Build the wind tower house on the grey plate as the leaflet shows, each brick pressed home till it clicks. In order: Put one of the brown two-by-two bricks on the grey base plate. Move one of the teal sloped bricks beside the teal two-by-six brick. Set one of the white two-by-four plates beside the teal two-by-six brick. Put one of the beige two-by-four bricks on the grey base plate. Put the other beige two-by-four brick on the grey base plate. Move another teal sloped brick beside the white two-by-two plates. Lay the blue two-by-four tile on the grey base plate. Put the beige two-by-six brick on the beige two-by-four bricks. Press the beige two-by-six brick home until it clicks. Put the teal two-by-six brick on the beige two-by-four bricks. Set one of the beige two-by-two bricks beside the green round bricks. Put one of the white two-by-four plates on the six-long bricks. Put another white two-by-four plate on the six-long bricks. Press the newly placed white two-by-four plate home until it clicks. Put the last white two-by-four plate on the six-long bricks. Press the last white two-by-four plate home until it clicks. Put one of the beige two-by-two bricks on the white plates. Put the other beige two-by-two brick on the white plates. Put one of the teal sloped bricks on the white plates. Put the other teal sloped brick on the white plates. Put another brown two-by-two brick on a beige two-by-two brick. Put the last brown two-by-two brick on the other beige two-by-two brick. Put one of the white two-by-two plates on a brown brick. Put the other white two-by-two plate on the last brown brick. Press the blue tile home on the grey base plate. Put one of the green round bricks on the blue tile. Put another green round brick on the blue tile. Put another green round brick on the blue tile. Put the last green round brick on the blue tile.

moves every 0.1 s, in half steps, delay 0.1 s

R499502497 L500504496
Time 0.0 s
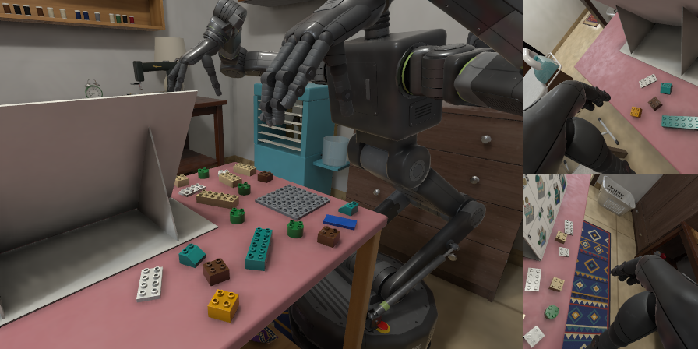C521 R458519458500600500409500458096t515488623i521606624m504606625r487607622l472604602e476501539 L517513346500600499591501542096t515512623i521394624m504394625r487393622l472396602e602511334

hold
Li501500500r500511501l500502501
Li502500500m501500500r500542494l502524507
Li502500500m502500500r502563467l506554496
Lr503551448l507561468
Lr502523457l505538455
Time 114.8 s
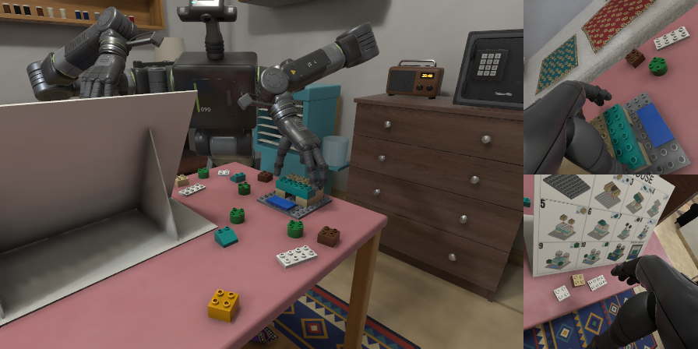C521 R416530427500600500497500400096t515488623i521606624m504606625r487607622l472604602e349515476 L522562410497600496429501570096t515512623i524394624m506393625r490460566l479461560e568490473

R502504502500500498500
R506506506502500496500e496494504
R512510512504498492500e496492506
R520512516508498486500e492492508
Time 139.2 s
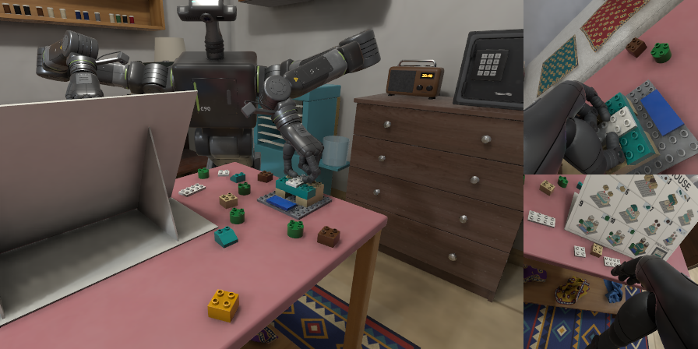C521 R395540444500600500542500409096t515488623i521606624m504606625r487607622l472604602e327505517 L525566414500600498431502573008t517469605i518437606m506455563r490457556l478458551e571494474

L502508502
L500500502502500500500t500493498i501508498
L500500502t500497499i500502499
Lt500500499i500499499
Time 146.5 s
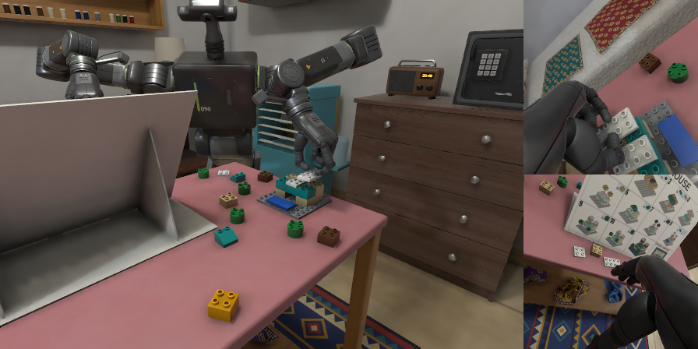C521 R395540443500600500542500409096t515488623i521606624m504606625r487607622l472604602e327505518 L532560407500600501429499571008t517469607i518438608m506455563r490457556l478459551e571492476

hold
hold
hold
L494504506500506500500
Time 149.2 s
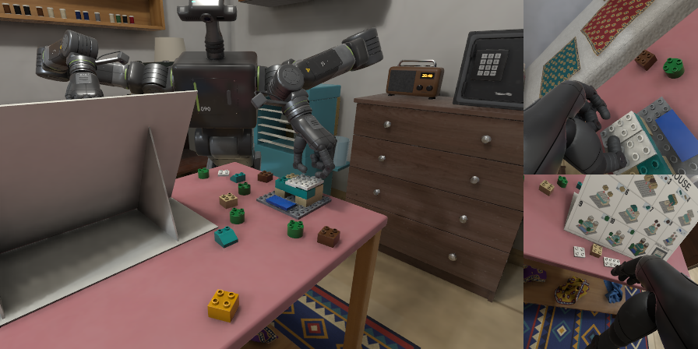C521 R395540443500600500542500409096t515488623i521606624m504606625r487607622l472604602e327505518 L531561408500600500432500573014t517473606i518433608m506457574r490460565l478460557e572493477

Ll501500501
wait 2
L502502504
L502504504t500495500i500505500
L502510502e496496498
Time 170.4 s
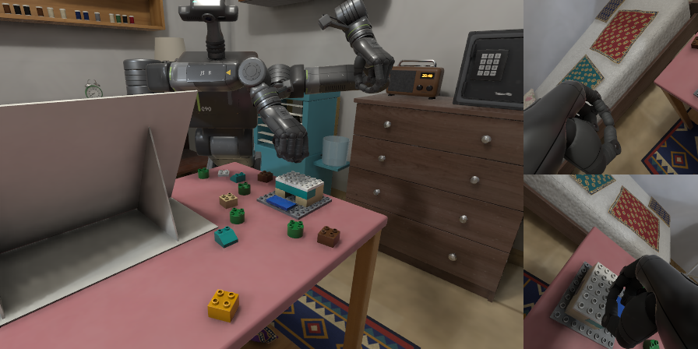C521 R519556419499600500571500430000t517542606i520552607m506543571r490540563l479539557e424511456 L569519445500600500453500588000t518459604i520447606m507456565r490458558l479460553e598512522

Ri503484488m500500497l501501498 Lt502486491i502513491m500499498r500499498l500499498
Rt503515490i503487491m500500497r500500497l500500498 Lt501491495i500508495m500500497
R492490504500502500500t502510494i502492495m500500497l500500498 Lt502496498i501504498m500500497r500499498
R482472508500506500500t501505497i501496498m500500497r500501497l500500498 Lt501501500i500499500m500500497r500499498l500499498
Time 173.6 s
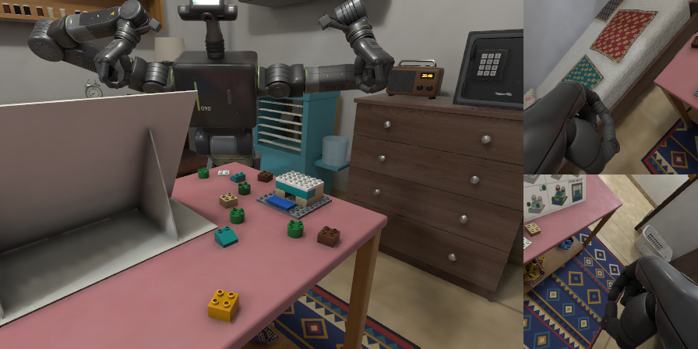C521 R400519470500600500447500415000t517539605i519554607m507543573r490540564l478539558e336487505 L569519445500600500453500588000t517458604i519448606m507456565r490458558l478459553e599512522

Rt503516489i503486489m500500497r500500497 Lt499533521i499463521m498484549r500500502l501500502
Rm500500497r500500497l501501498 Lt493551516i503448513m499452555r500501506l501500503
Ri503488491m500500497r500500497l500500498 Lt496545505i505459501m501444537r500501505l501503504
Rt503513490m500500497l500500498 Lt499526498i505481496l500501505
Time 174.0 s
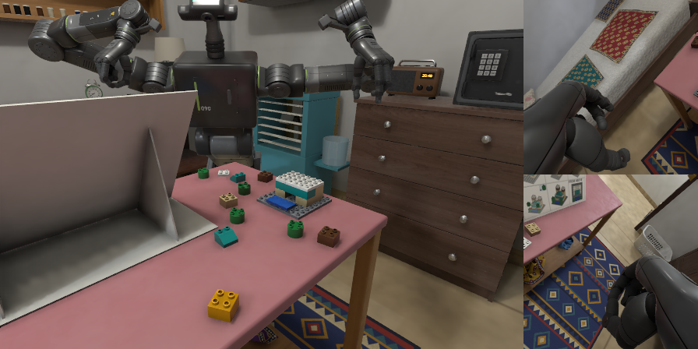C521 R400519470500600500447500415000t517542603i519552605m507543570r490540561l479540556e336487505 L569519445500600500453500588065t514496625i520404627m505428621r490459561l479460555e599512522

Rm500500497r500500497l500500498 Lt502510498i503494498m501480500r500500502l500501504
Rt503512490i504489491m500500497r500501497l500501498 Lm500488499r500500502
Rm500500497l500501498 Li501497499r500500502
Rt502508494i502493494m500500497r500501497l500501498 L496502500m500496500r500500502
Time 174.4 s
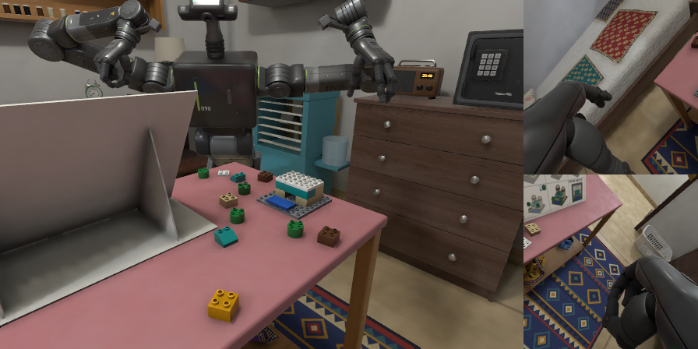C521 R400519470500600500447500415000t517542603i519552605m507543566r490541558l478541553e336487505 L569519445500600500453500588096t515513623i524394624m506396625r490460565l478461559e599512522

Rt501503497i501498498m500500497l500501498 L478512493500510500500
Rt501498500i501502501m500500497r499501497l500501498 L454522483500520500500t500499500
Rt500494502i500505503m500501497l500501498 L423536472500534500500
Rm500502500r499502501l501500500 L401548462500544500500
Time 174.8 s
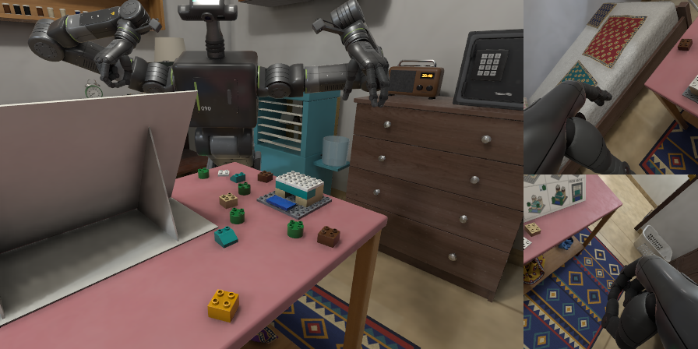C521 R400519470500600500447500415000t518541603i520553605m507543562r490542555l478542550e336487505 L563522443500600500462500592096t515513623i524395624m506394625r490460566l478461559e598511521

Rt500501500i500500499m500501504r500500503l501499503 L385556457500552500500t501500500
Rt502511495i502490494r500500504l501498503 L383556457498554500500
Rt503518490i503484489r500500502l500499502 L383556457498554500500
Rm500500499r500501500l500500499 L383556457498554502500
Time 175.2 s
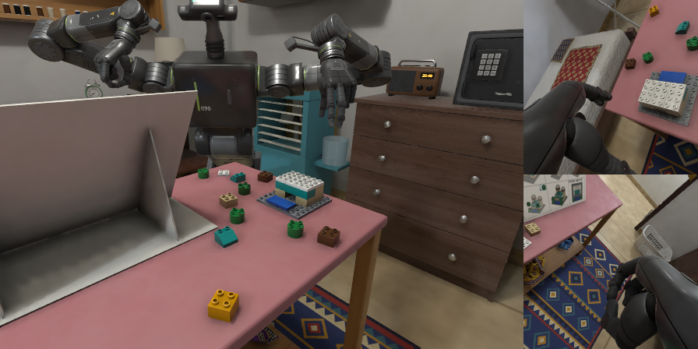C521 R400519470500600500447500415000t518542603i523552605m507545565r490542558l479541553e336487505 L541533434500600501497500600096t516513623i524395624m506394625r490459566l478461559e596507512

Rt501510494i499492495m500500497r500501497l500501498 L381558455498554502500
Rt502505498i501495498 L383556455498552502500t499500500
Rt502500500i501499500m500500497l500501498 L383556455498554502500
Rt501495502i500504502m500501497r500501498l500501498 L381556455498554502500e442494407
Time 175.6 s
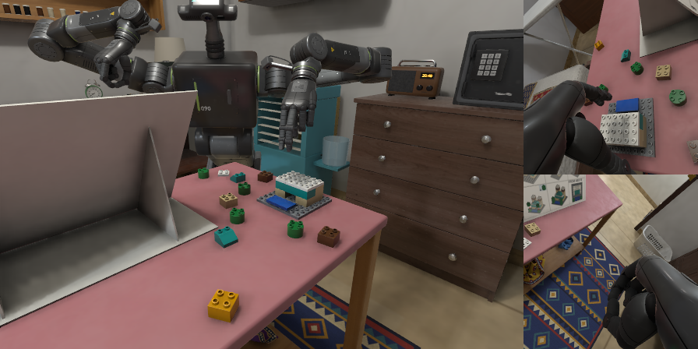C521 R400519470500600500447500415000t517542603i520552605m507545562r490543556l478542551e336487505 L517544424500600501533499594096t515513623i524395624m506394625r490459566l478461559e590504496

Rm500500501r500501500l501500500 L381558453498554500500e436498408
Rt500497501m500499504r500499502l501499502 L385556455498552500500e428506410
Rt501506497i501494497m499499506r500498504l501498504 L393556455498548502500e428516418
Rt502515492i502486492m499500503 L409554454498540502500t500494502i500503501m500503500
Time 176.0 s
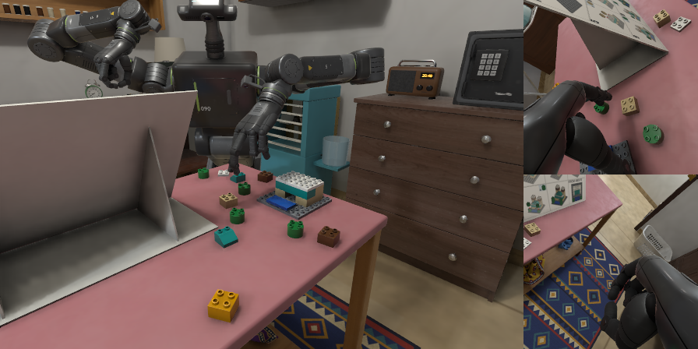C521 R399519470500600500447500415000t517538605i520556607m507544564r490543556l478541551e337487505 L493556415501600501566499576096t515513623i524395624m506394625r490459566l478461559e577504477

Rt503517489i503484489m500501500r500500501l500500501 L443550455498526502500t500489502i500509501m500509500
Rt502513492i502488492m500500497r500501498l500501498 L471540461498512502500t500486501i500512500m500513500
Rt502508495i502492495m500500497 L491524476498504500500t500489500i500510500m500513501
Rt501503498i501497498m500500497r500501498l500501498 Lt500491499i500509499m500512500
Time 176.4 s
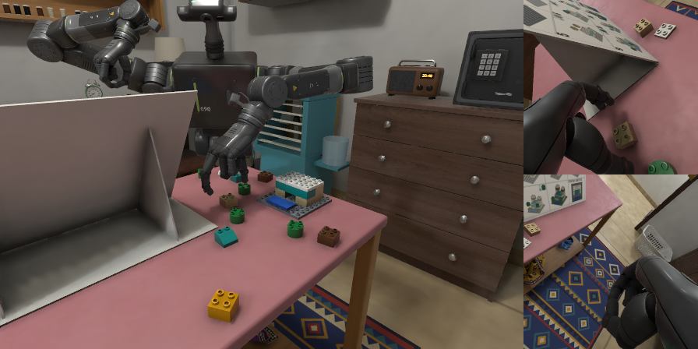C521 R399519470500600500447500415000t517542603i519552606m506545564r490542557l478541552e337487505 L482565406500600501577500564079t515500625i524406626m506405625r490459566l478461559e566509466

Rt500498501i500501501m500501497r500501498l500501498 L502502500t500490500i500512500m500512500
Rt500496502i500503502m500501499l500501499 Lt500494500i500512500m500512500
Rm500500502r500500501l501499501 Lt500495500i500505500m500505500
Rt501501499i501499499m500499505r500499503l501498503 Lt500496500i500504500m500504500
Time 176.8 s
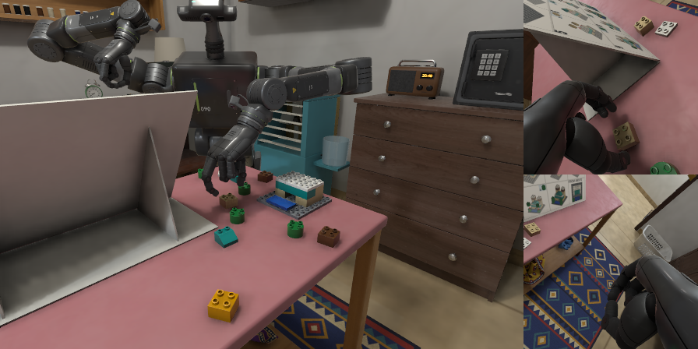C521 R399519470500600500447500415000t517539605i519554607m506545561r490543555l478542550e336487505 L482565406500600500577500564055t515490625i524420625m506420625r490459566l478461559e565510466

Rt502510494i502491494r500499504
Rt503517489i503485489r499499501l500500501 L502500502t500496500
Rm500500499r499500499 Lt500493499i499504499m500504499r500500499
Rt501510494i499492495m500500497r500501497l500501498 Lt500499500i500501500m500501500r500501500
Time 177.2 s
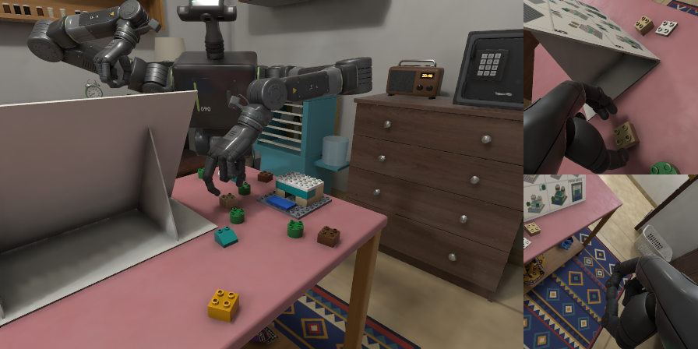C521 R399519470500600500447500415000t517542603i521552605m506544566r490542558l478541553e336487505 L483565406500600500577500564048t515485624i524422625m506422625r490459566l478461559e565510466

Rt502506497i501495497 Lt500501500
Rt502501499i501499499m500500497r500501498l500501498 Lt500502500
Rt501496502i500504502m500501497r500501498l500501498 Li500499500m500499500
Rm500501500r499500500l501500500 L502510502500504502500r500499500
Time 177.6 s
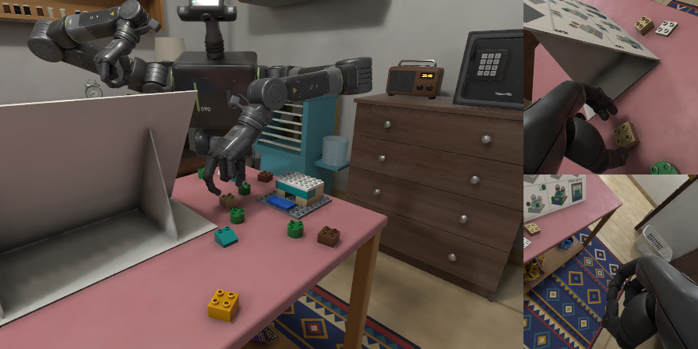C521 R399519470500600500447500415000t517542603i521552605m506544563r490543556l478542551e336487505 L483565406500600500577500564047t515484624i524423625m506423625r490460566l478461559e565510466

Rt500497501m500500503r500499502l501499502 L502524500500512502500
Rt501506496i501494496m500499505r500498504l501498504 L504534500500514500500
Rt502514491i502486491r500499503 L502534500
Rt503517490i503484489m500500501r500501500l500500501 L500528502
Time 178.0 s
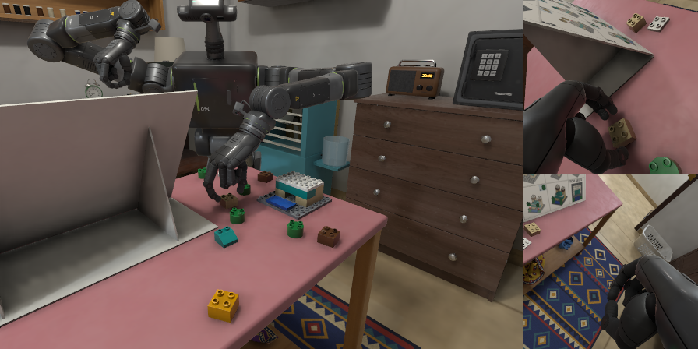C521 R399519470500600500447500415000t518541603i521553605m506544565r490542558l479540553e336487505 L483570406500600500581500559047t515484624i524422625m506422625r490460566l478461559e565513465

Rt502513493i502488493m500500497r500501498l500501498
Rt502508496i502492496
Rt501504498i501496498m500500497r500501498l500501498
Rt501499500i501501500m500501497r500501498l500501498 Lt500495500i500505500m500505500
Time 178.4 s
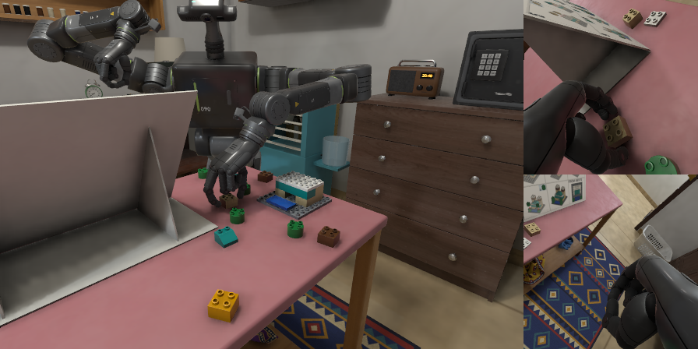C521 R399519470500600500447500415000t517542604i519552606m506544563r490543557l478541551e336487505 L483572406500600500581500558047t515484624i524422625m506422625r490460566l478461559e565514465

Rt500497501i500503501m500501499
Rm500500502r500499501l501500501 Li500505500m500505500
Rt500501499i500499499m500499505r500499503l501499503 Lt500496500i500505500m500505500
Rt502510494i502490494r500499503l501499503 Li500505500m500505500
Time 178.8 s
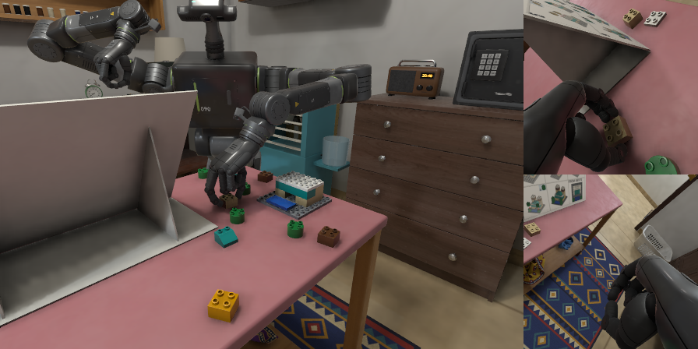C521 R399519470500600500447500415000t517539604i519555607m506545563r490543556l478542551e336487505 L483572406500600500581500558037t515480624i524427625m506428625r490460566l478461559e565514465

Rt503517489i503484489m500500502 Lt500497500i500505500m500505500
Rt502513492i503488492m500501498r499501498l500501499 Lt500496500i500505500m500505500
Rt502509495i502492495m500500497l500501498 Li500505500m500505500
Rt501504498i501496498m500500497 Lt500499500i500501500m500501500
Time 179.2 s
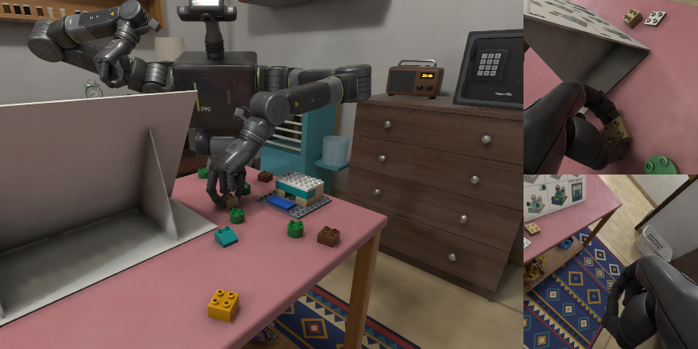C521 R399519470500600500447500415000t517542603i519552606m506545564r490543557l478542552e336487505 L483572406500600500581500558029t515477624i524433626m506433626r490460566l478461559e565514465

Rt500499501i500501501m500501497r500501498l500501498 Lt501486497i499506498m500506497r500500499l501500499
Rt500497501i500503501 Lt503472491i498512496m499512494r500500497l501500497
Rt500497501i500503501m500500502r500499501l500499501 Lt504464486i498517494m499516492
Rt501501499i501498499m500499505r500498503l501498503 Lm499516493r500500497l501500497
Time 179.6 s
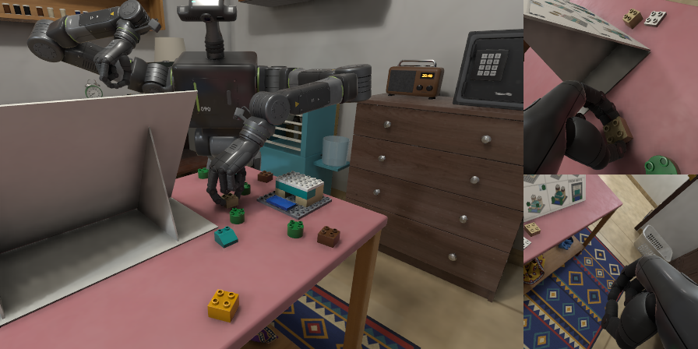C521 R399519470500600500447500415000t517540604i519554607m506546561r490544555l478543550e336487505 L483572406500600500581500558026t515475624i524434625m506434625r490460564l479461557e565514465

Rt502510494i502490494r500498503l501498503 Lt503465486i498518494m500517493r500500497l501499498
Rt503517489i503484489m500500502r500500501 Li497518494l501499498
Rt502513492i503488492m500500498r500501498l500501499 Lr500500497l500500498
Rt501509495i502492495m500500497l500501498
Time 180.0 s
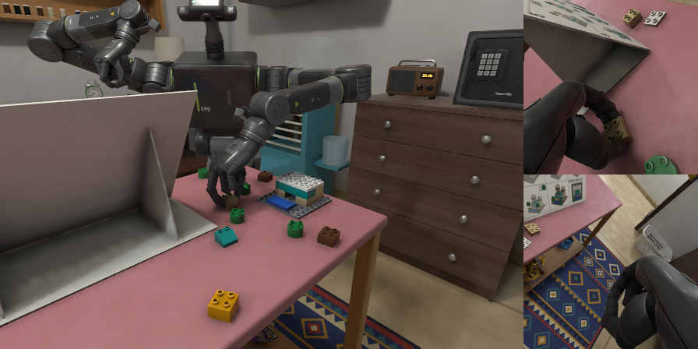C521 R399519470500600500447500415000t518542603i519552606m507545566r490542558l478540553e336487505 L483572406500600500581500558025t515475624i524434625m507434625r490460561l480460555e565514465

Rt500504498i501496498r500501498 L502498502m498518492r500499497l500500498
Rt500499500i501501500m500501497r500501498l500501498 L510480502
Rt500497501i500503501m500501498 L524460503500498500500e514474514
Rt500497501m500500502r500500501l501500501 L560448509500494500500r499499498l500499499
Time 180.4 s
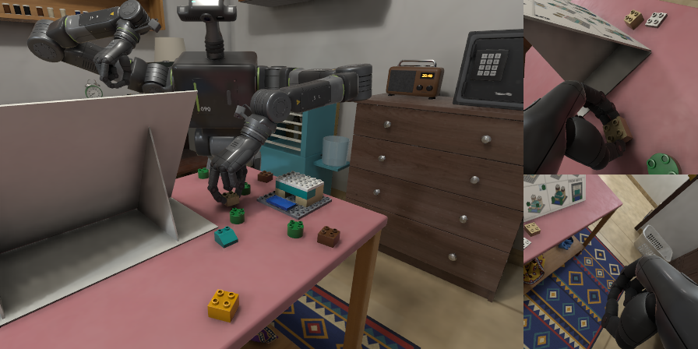C521 R399519470500600500447500415000t518541604i520553606m507545562r490543555l478542550e336487505 L484570406500600500581500559025t515474624i523434625m506434625r490459558l479460552e566514466

Rt500501499i500499499m500499505r500499503l501499503 L594448512500492500500
Rt501510495i501490495r500498504 L616450513500490500500
Rt502517490i503484490m500500501r500499501 L620452513500490500500r500499499l500499499e562490567
Rt502513492i502488492m500501497r500501498l500500499 L622450513500490500500e558488571
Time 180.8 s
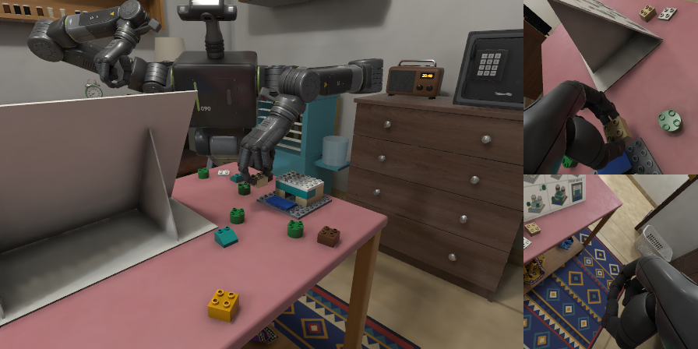C521 R399519470500600500447500415000t518542603i521552605m507544566r490542559l478541553e336487505 L503559408500600500577500563025t515474624i523434625m506434625r490458557l479459551e576510475

Rt502508495i501492495m500500497r500501497l500501498 L622454513502490500500e548492565
Rt502504498i501497498m500500497 L612470513502490500500
Rt501499500i500501500m500501497r500501498l500501498 L596492512500490500500
Rt501496501i500503501m500501499 L562520508
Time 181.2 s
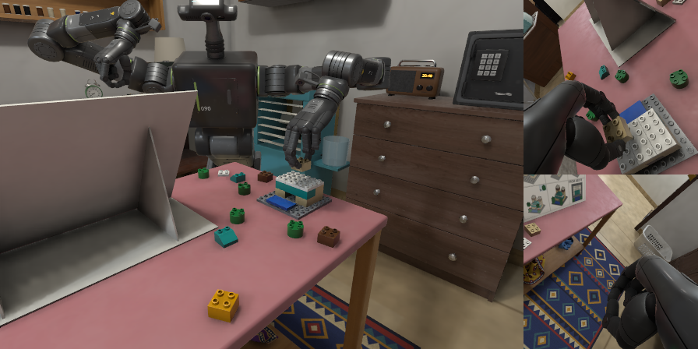C521 R400519470500600500447500415000t517542604i520552606m507545562r490543556l478542551e336487505 L527551410499600500573500569025t515474624i523434625m506434625r490458556l478458551e587510489

Ri500503501m500500502r500500501l501499501 L532538503
Rt501501499i501499499m500499505r500499503l501498503 L510534502
Rt501510495i501491495r500498504l501498503
Rt502517490i503484490m500499502r500499501l500500501
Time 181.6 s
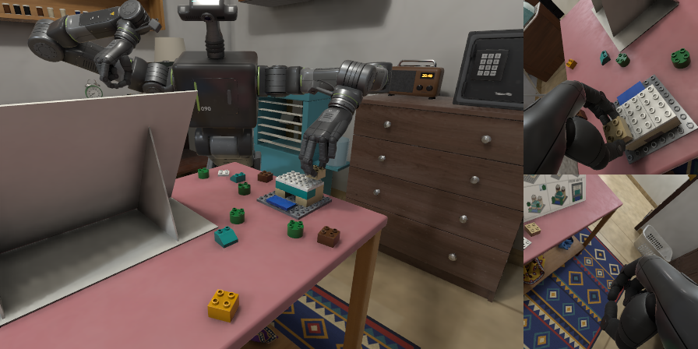C521 R400519470500600500447500415000t518540604i520554606m507545565r490542557l479541552e336487505 L533557410499600500571501570025t515474624i523434625m506434625r490458556l478459551e590513494

Rt502515491m500500499r500500499
Rt502510494i503490494m500500497r500501497l500501498
Rt501506496i502495496
Rt500501499i501499499m500500497r499501498l500501498
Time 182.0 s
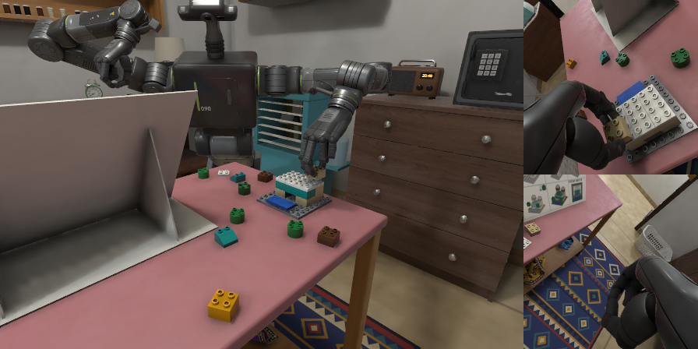C521 R400519470500600500447500415000t518542604i519552606m507545564r490542557l478541552e336487505 L533557411499600500571501570025t515474624i523434625m506434625r490458556l478458551e590513494

Rt500496501i500503501m500501497r499501498l500501498
Rm500501500r500501500l501500500 L498500502500498500500
Rm500500503r500499502l501499502
Rt501506497i501494497m500499505r500499504l501498504 L498502502
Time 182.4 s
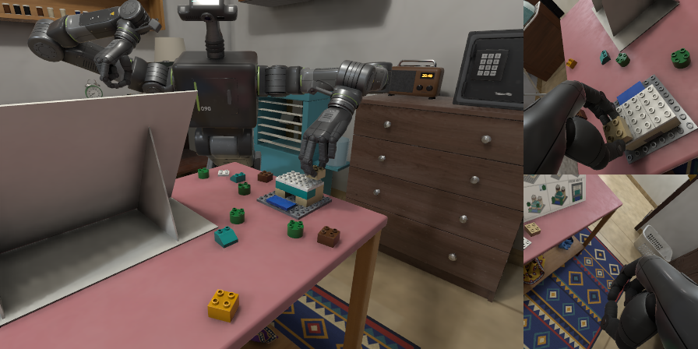C521 R400519470500600500447500415000t518539604i520554607m507545561r490543555l478542550e336487505 L533557411499600500571500570025t515474624i523434625m506434625r490458556l478458551e590513494

Rt502514492i503487492l500499503
Rt503517490i503485490m500500501r500500501l500500501
Rt502513492i503488492m500500497r500501497l500501498 L498504500500502500500
Rt501509495i502492495r500501497 L498510500
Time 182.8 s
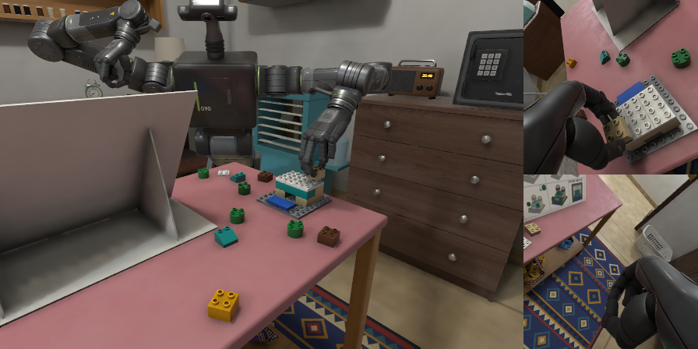C521 R400519470500600500447500415000t518542603i519552605m507544566r490542559l478541553e336487505 L533557411499600500571500571025t515474624i523434625m506434625r490458556l478458551e590513494

Rt501504498i501497498m500500497l500501498 L498514500502502502500
Rt500499500i500501500m500501497r500501498l500501498 L498516500
Rt500497501i500503501m500501499 L498512500
Rm500500502r500500501l501499501
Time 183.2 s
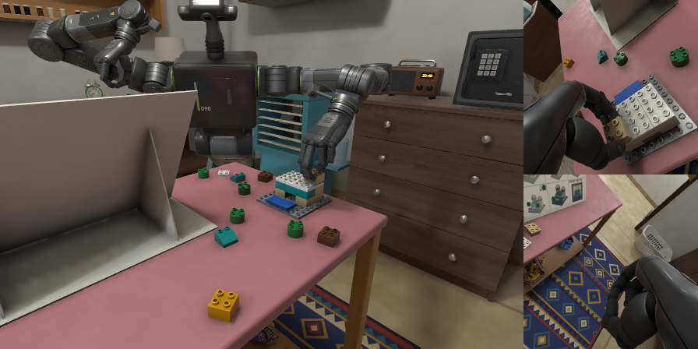C521 R400519470500600500447500415000t517541604i519553606m507545561r490543555l478542550e336487505 L533559410498600501572501570025t515475624i523434625m506434625r490458556l478458551e590513493

Rt501501500i501499500m500499505r500498504l501499503
Rt502510495i502491495l501499504
Rt502517490i503485490m500500502r500499501l500500501
Rt502513492i501488492m500501498r500501498l500501498 L500508502
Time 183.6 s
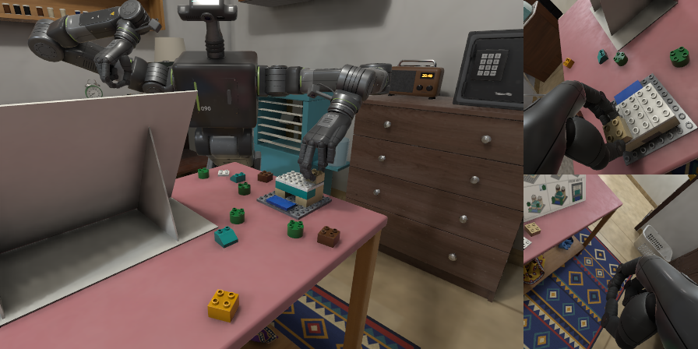C521 R400519470500600500447500415000t518542604i523552605m507544566r490542559l478541553e336487505 L533559410499600501572501570025t515475624i523434625m506434625r490458556l478458551e589513493

Rt501508495i498493496m500500497 L500514502
Rt502503498i501497498m500500497r500501498 L500520502
Rt502498500i501501500m500501497r499501498l500501498 L500526502
Rt501496501i500503501m500501498l500500499 L500528502
